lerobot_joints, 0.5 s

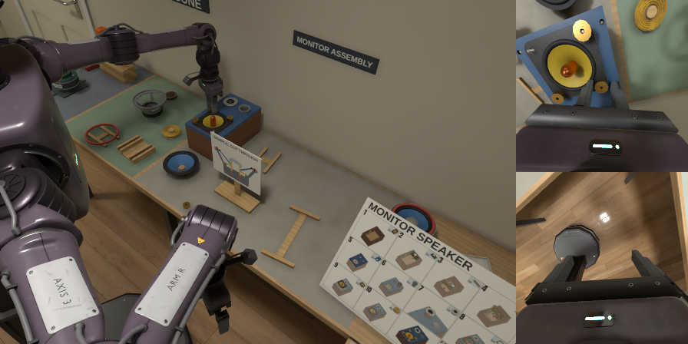R joints 101 84 -120 133 -75 -12 137, 302 -312 193, 0 0 -100, 0 -100 0, 110. L joints 72 35 -67 25 -81 -18 80, 597 433 147, -1 0 -100, -7 100 0, 32. Torso joints 870. Base. Camera 213 -673 979, 33 62 -71, 89 -45 2
{"right_j1.pos": 101.3, "right_j2.pos": 84.2, "right_j3.pos": -119.9, "right_j4.pos": 133.4, "right_j5.pos": -75.4, "right_j6.pos": -12.0, "right_j7.pos": 137.4, "right_grip.pos": 100, "left_j1.pos": 71.6, "left_j2.pos": 34.6, "left_j3.pos": -66.7, "left_j4.pos": 25.1, "left_j5.pos": -81.3, "left_j6.pos": -17.6, "left_j7.pos": 79.9, "left_grip.pos": 29, "t1.pos": 870.2, "forward.pos": 0.0, "left.pos": 0.0, "turn_left.pos": 0.0}

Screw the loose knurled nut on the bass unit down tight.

{"right_j1.pos": 100.9, "right_j2.pos": 84.0, "right_j3.pos": -120.2, "right_j4.pos": 133.1, "right_j5.pos": -74.8, "right_j6.pos": -12.3, "right_j7.pos": 137.2, "right_grip.pos": 100, "left_j1.pos": 69.8, "left_j2.pos": 33.4, "left_j3.pos": -57.7, "left_j4.pos": 22.1, "left_j5.pos": -81.5, "left_j6.pos": -25.0, "left_j7.pos": 129.0, "left_grip.pos": 12, "t1.pos": 873.0, "forward.pos": 0.1, "left.pos": 0.0, "turn_left.pos": 0.0}
